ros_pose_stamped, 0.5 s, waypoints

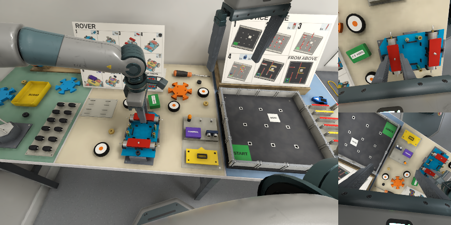R 433 -294 327, 0 0 -100, 0 100 0, 128. L 509 -26 68, 0 0 -100, -94 34 0, 31. Base. Camera 126 -22 588, 57 -16 -80, -27 -96 0
right_pose: {position: {x: 0.4325, y: -0.2939, z: 0.3266}, orientation: {x: 0.000, y: -1.000, z: -0.001, w: 0.001}}
right_gripper: {position: 0.1280}
left_pose: {position: {x: 0.5093, y: -0.0261, z: 0.0681}, orientation: {x: -0.573, y: 0.820, z: 0.001, w: 0.001}}
left_gripper: {position: 0.0309}
base: {forward: 0.0000, left: 0.0000, turn_left: 0.000}

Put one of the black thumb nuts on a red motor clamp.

right_pose: {position: {x: 0.4333, y: -0.2940, z: 0.3258}, orientation: {x: 0.000, y: -1.000, z: -0.001, w: 0.001}}
left_pose: {position: {x: 0.5097, y: -0.0264, z: 0.0672}, orientation: {x: -0.573, y: 0.820, z: 0.000, w: 0.003}}
left_gripper: {position: 0.0409}
base: {forward: 0.0000, left: -0.0001, turn_left: 0.000}
